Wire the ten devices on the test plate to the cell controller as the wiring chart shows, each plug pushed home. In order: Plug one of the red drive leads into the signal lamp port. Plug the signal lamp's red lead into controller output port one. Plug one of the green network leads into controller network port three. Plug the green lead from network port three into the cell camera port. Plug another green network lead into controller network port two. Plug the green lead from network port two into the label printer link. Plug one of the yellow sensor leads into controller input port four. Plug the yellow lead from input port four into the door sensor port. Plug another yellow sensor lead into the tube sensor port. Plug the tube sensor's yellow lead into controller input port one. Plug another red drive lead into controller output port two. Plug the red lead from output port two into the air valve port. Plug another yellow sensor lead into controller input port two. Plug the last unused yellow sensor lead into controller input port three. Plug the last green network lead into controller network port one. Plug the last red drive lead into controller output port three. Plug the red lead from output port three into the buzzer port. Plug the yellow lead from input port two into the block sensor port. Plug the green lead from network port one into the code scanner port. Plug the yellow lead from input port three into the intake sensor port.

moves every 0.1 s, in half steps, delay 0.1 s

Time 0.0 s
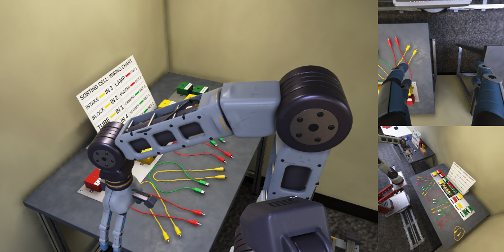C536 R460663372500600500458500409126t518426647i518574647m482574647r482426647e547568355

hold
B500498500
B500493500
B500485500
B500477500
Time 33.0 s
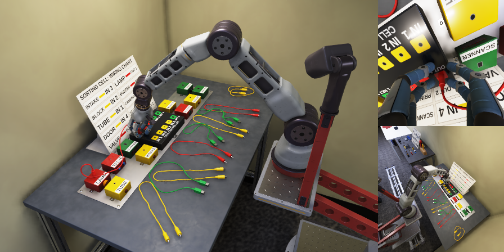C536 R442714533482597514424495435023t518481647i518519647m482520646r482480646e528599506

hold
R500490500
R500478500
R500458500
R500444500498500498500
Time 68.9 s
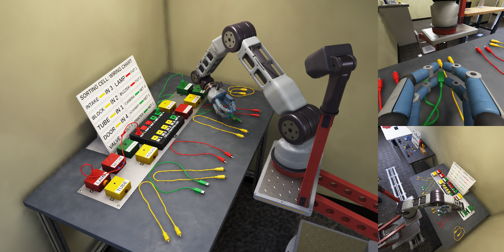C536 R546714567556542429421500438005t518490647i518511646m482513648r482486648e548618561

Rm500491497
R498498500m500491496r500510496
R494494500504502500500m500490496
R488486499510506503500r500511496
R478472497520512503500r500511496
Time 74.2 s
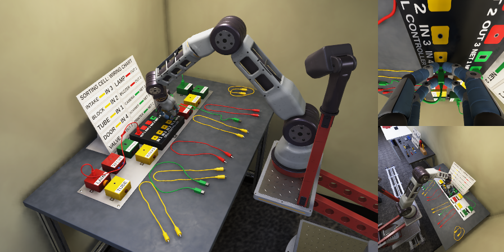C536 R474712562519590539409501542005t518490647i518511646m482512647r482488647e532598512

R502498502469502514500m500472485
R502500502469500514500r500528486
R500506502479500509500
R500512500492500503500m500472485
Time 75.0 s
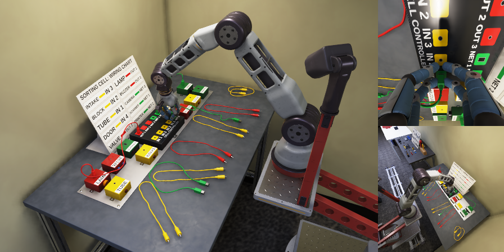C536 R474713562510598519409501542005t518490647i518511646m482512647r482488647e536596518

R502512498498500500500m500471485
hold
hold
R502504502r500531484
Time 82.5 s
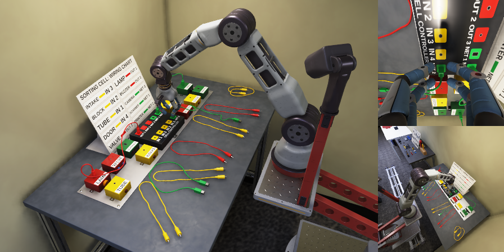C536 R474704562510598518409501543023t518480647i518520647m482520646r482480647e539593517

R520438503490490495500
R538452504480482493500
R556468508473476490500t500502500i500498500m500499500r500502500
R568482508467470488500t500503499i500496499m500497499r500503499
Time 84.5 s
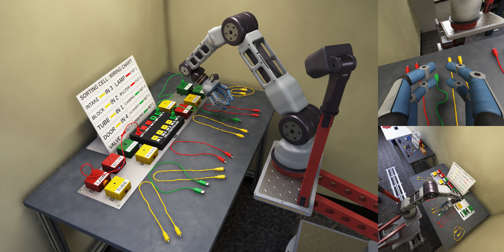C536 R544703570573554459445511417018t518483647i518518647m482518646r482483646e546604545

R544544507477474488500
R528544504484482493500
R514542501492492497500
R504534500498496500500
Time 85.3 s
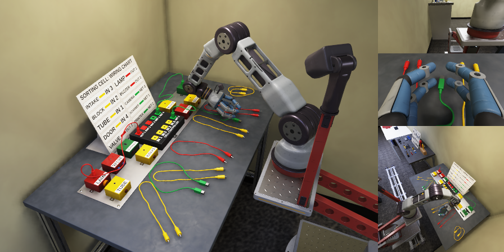C536 R552716572583542464461500408018t518483647i518518647m482518646r482483646e540615552

hold
R500506500500506500500
R500510502500514500500
R502516502500518500500
R502522502500518500500
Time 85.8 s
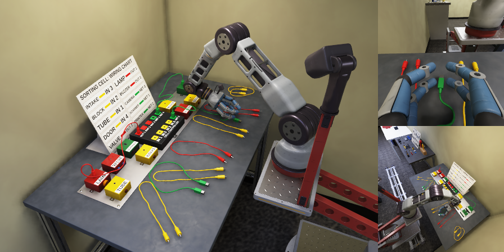C536 R552717572582542460456500410018t518483647i518518647m482518646r482483646e541617554

R502524502500512500500
R500524500
R500520500
R500514500
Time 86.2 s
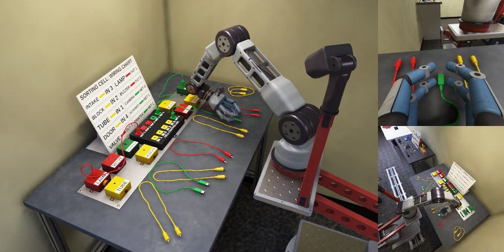C536 R552722572578542453448500414018t518483647i518518647m482518646r482483646e541621558

hold
R500502500
Rt500502500i500498500m500499500r500501500
Rt500505500i500495500m500495500r500504500
hold
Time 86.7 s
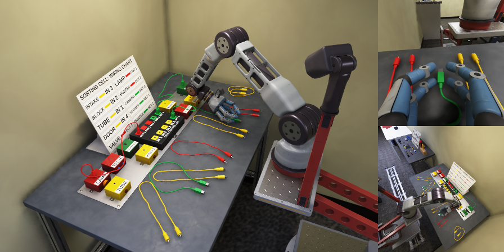C536 R552723572578542453448500414018t518483647i518517647m482518646r482483646e541622558

Rt500505500i500495500m500495500r500505500
Rt500505500i500495500m500494500r500505500
Rt500505500i500495500m500494500r500505500
Rt500505500i500495500m500499499r500500499
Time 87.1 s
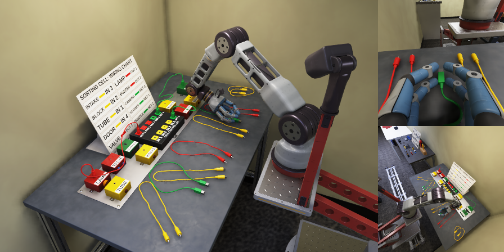C536 R552723572578542453448500414006t518489647i518512647m482515647r482486647e541622558

Rt500505500i500495500r500500499
Rt500497500i500501500m500496499r500504499
Rm500494499
Rm500493499r500505500
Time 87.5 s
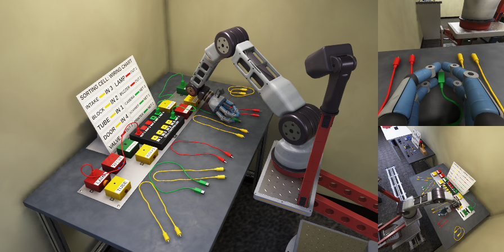C536 R552723572578542453448500414000t518494647i518508647m482515647r482486646e541622558

R500498500r500506500
R502490500i500501500m500492498r500506499
R502474500m500492498r500507498
R500460500
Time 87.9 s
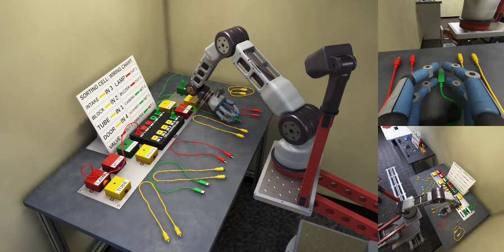C536 R552723572578542453448500414004t518490647i518510647m482513648r482487648e541622558

R500460500m500491497r500508497
R500468500
R500480500m500490496r500509496
hold
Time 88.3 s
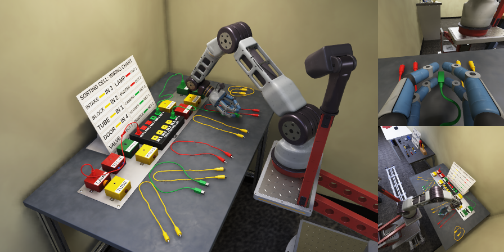C536 R552715572578542453448500414004t518490647i518510647m482513648r482487648e543616555

Rr500510496
Rm500489496r500511496
R498500502502500500500m500489495r500511495
R496494504506502502500m500488495r500512495
R493486510510506503500
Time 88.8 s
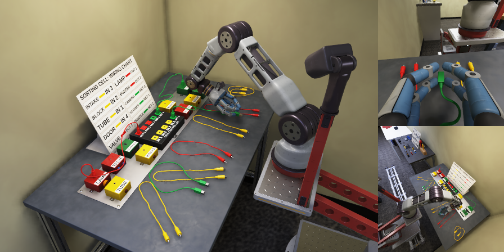C536 R552714572578542453448500414004t518490647i518510647m482513648r482487648e543616555

R489474517518514505500m500488495r500513495
R480464525526520508500m500487495r500513494
R476452530533524510500
R472448536539526513500m500487494r500514494
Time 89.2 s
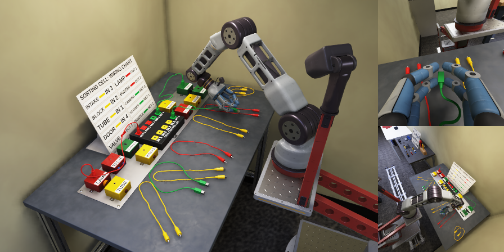C536 R549709576571552453440509420004t518490647i518510647m482513647r482487647e547610554

R471446538541528513500m500486494
R469448538541530513500r500515494
R469448538541528513500
R470448536541528513500m500485494
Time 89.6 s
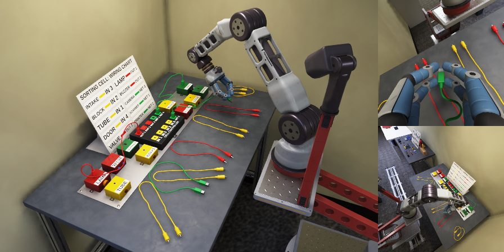C536 R543698584556571458424524440004t518490647i518510647m482513647r482487647e555600548

R467454538539528513500m500485493r500516493
R467460542539528513500m500484493r500517493
R463474546539528513500
R461484550541528513500
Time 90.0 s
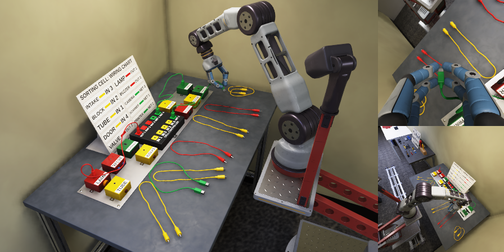C536 R535688593541587472411531466004t518490647i518510647m482512647r482487647e560593543

R456496553541528513500m500483493r500518493
R454502555541528513500r500518492
R452506557541528513500m500483492r500519492
R452506557541528513500m500482492
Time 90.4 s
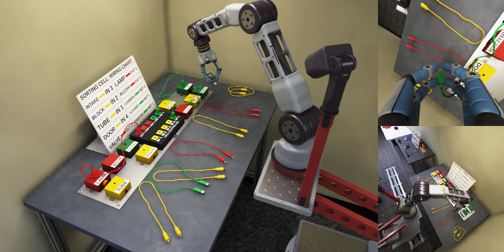C536 R526687605529595492404529496004t518490647i518510647m482512647r482487647e561592541

R452508559541528513500r500519492
R452508559543528513500r500520492
R454508559541526513500m500481491r500520491
R454514555537524510500
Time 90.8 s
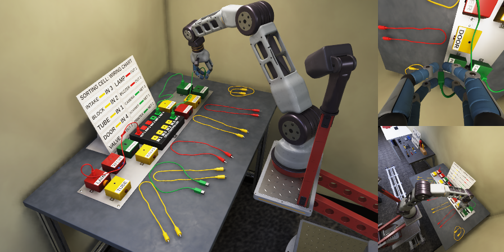C536 R515688619521596517405517525004t518490647i518510647m482513647r482488647e557593541

R463528544532520508500m500480491r500521491
R474538532524514508500
R485546519514508505500r500521490
R493548508508504501500m500479490
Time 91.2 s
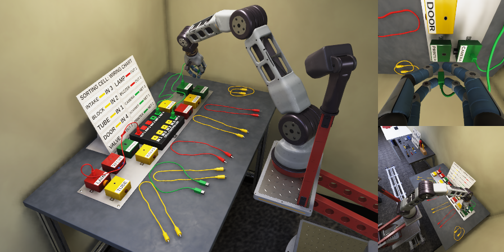C536 R507693629519592535409503542004t518490647i518510647m482513647r482488647e552598543

R498538500r500522490
R500524500
R502512500m500478490r500522489
Rm500478489r500523489
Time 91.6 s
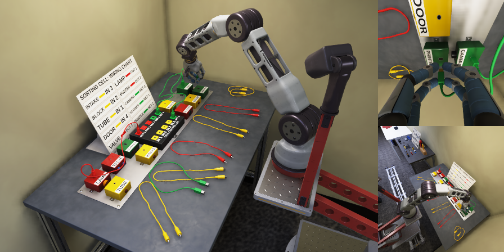C536 R506701631519590538410501544004t518490647i518510647m482513647r482488647e550601545

hold
Rm500477489
hold
R500502500r500524488
R500510500500500502500m500476488
R500520500
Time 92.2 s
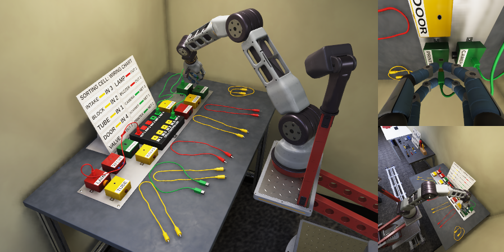C536 R506702631519590538410501543004t518490647i518510647m482512647r482488647e550601545

R500528500m500475488
R500534500502498502500r500525488
R500530500m500475487r500525487
R500522500500500500500
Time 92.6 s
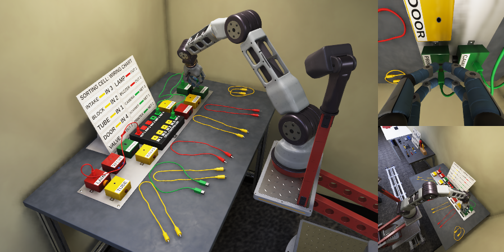C536 R506707631518590539410500543004t518490647i518510647m482512647r482488647e549602546

R500516500m500474487
R500514500r500526487
R500510500r500526486
R500508500m500473486
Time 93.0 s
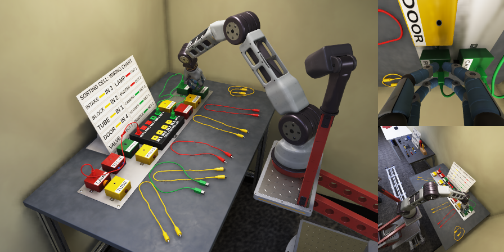C536 R506711631518590539410500543004t518490647i518510647m482512647r482488647e548604547

Rr500526486
hold
Rm500472485r500526486
Rr500527486
R500506500498500502500
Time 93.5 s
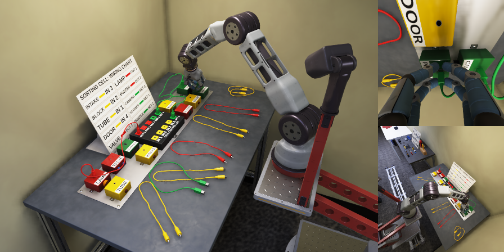C536 R506712631518590539410499543004t518490647i518510647m482512647r482488647e548604547

R502504500488500505500m500471485
R502502500475500510500
R502500502471500512500
R502504502473500512500m500470484r500528486
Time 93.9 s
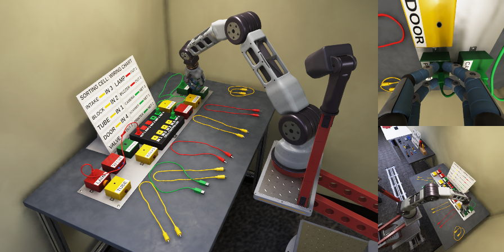C536 R506712631513595529410500543004t518490647i518510647m482512647r482488647e549605549

R500510500481500509500
R500516498
R500520496
R500524496m500469484
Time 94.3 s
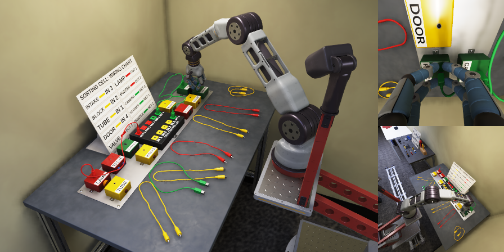C536 R506712631509598520410499543004t518490647i518510647m482512647r482488647e551606553

R500526496r500529486
R500520496m500469483r500529485
hold
R500518498r500530485
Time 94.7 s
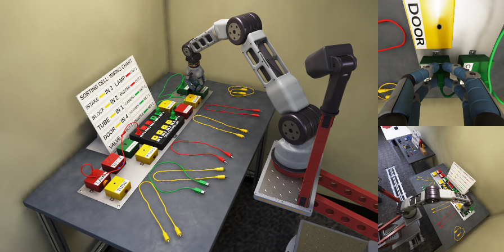C536 R506713631509598520410499543004t518490647i518510647m482512646r482488647e551607553

Rm500469483
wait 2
R500510498m500468484r500531485
R502502500t500502500i500498500m500483493r500517493
R502502500t500505500i500495500m500495498r500506498
Ri500495500m500498499r500502499
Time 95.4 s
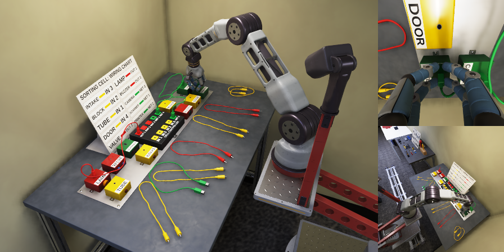C536 R506713631509598520410500543004t518490647i518510647m482512647r482488647e551607553

Rt500505500i500494500m500499500
Rt500497500i500503500m500497500
Rt500493499i500507499m500500499r500500499
Rt500489499i500510499m500503499r500496499
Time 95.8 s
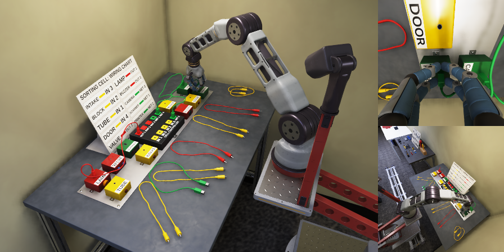C536 R506713631509598519410500543000t518493647i518507648m482514647r482487647e551607553

Rt500489500i500511500m500506499r500493500
Rt500493500m500507499r500493500
Ri500504500m500506499r500496500
Rm500505500r500499500
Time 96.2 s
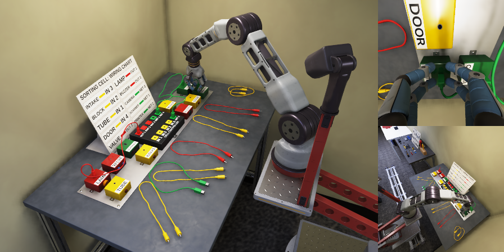C536 R506714631509598519410500543021t518481647i518518647m482518646r482481647e551607553

hold
hold
R500490500m500501500
R500478500m500500501
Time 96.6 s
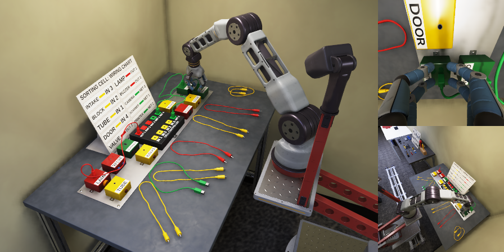C536 R506714631509598519410500543023t518480646i518519647m482522646r482480646e551607553

R500460502m500499500
R500446502m500498500
R508436501496496500500m500497500
R518436503490490497500
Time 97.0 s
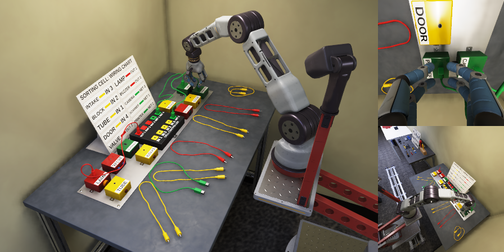C536 R506706631509598519410500543023t518480646i518519647m482521646r482480646e553604551

R534446508484482493500
R546460509479476491500t500501500i500498500m500498500r500501500
R559474512471468490500t500502500i500496499m500496499r500503499
R567484514467464488500t500507497i500488496m500489496r500511496
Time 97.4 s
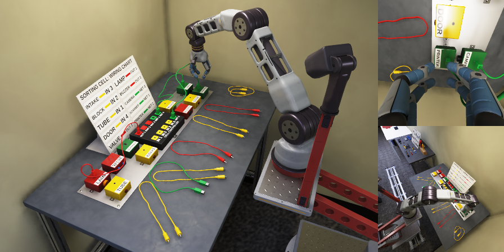C536 R513694631511599509405508531022t518480646i518519647m482519647r482480646e557602552

R569490515467462486500t500500501i500499500m500499500r500501500
R567490512467462486500t500504499i500493498m500493498r500506498
R567492514467464486500t500498502i500506502m500505502r500496502
R565496514467464486500
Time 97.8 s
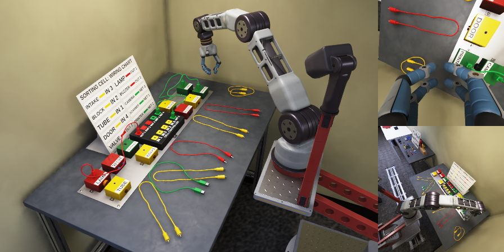C536 R528691634520597489402520499013t518483646i518513645m482514645r482485645e560608561

R563506514467462486500
R561516516467462486500t500499500
R559524516467464486500
R557530514467464486500
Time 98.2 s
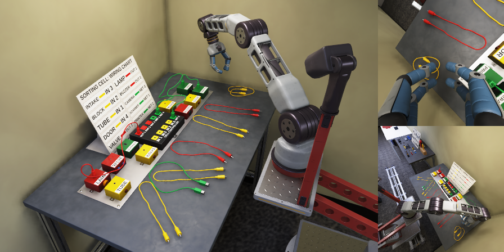C536 R543691637535590473409525466018t518483647i518517646m482517646r482483646e561619570

R557532514467462486500
R557532516467462486500
R557534516467462486500
R555534516467462486500
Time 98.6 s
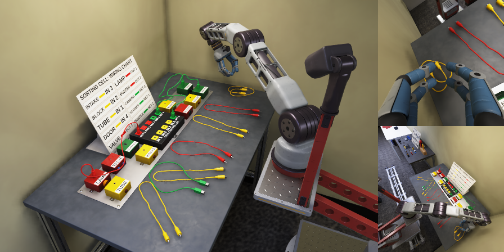C536 R556697640552578464426521437019t518483647i518518647m482517646r482483646e561633577

R553532516467462486500
R551534513467462486500
R545540513473468488500
R535544510479474491500
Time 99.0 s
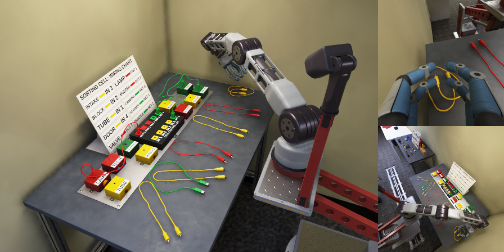C536 R568704643569562464449508415019t518483647i518518647m482517646r482483646e561643581

R522544505486484495500
R512540503492492497500
R506532502498496498500
R500522500
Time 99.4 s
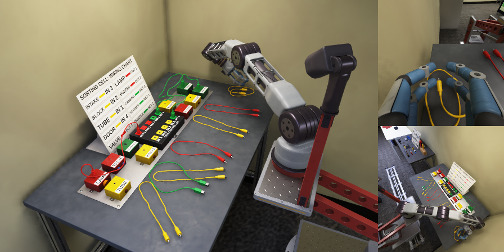C536 R574713644577555466460499408019t518483647i518518647m482517646r482483646e561649583

hold
hold
R500500500
hold
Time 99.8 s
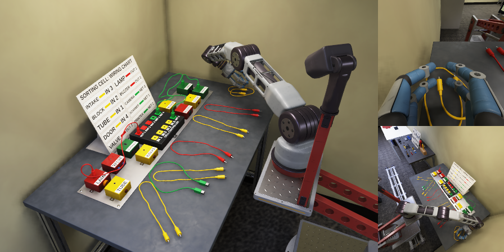C536 R574716644577554467461500408019t518483647i518518647m482517646r482483646e561651583

R500500500500498500500
R498504502500494500500
R494510506500488500500
R492518505500486500500
R494522504500488500500
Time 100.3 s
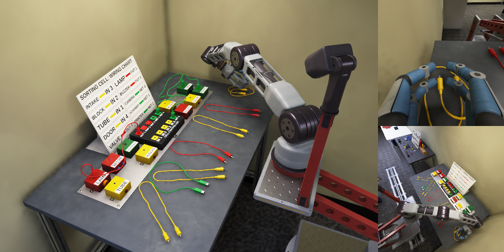C536 R574717645579554471465500406019t518483647i518518647m482517646r482483646e560650583

R498524502500492500500
R500524502
R500518502
R500514500
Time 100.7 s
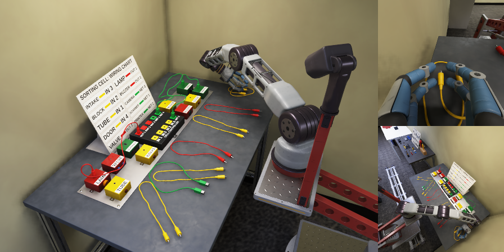C536 R573722646580554476471500404019t518483647i518518647m482517646r482483646e558651582

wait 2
R500504500
R500502500t500502500i500498500m500499500r500501500
Rt500505500i500495500m500496500r500504500
hold
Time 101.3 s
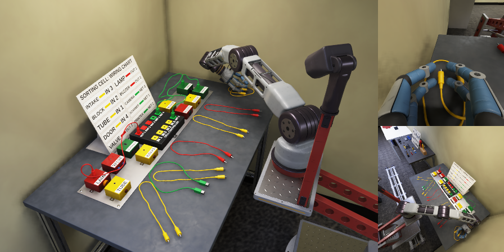C536 R573723646580554476471500404017t518484647i518517647m482517646r482483646e558652582

Rt500505500i500495500m500495500r500504500
R500502502t500505500i500495500m500495500r500504500
Rt500505500i500495500m500495500r500504500
Rt500505500i500495500m500497500r500505500
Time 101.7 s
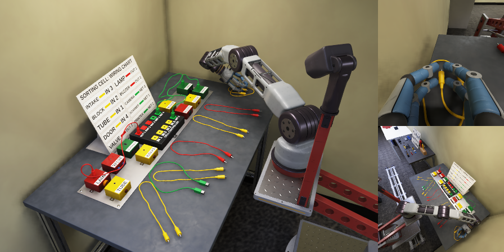C536 R573723646580554476471500404005t518490647i518511647m482515647r482487647e558652582

Rt500505500i500495500m500499499r500499500
Rt500497500i500501500m500495499r500503500
Rt500496500m500494499
Rm500493499r500504500
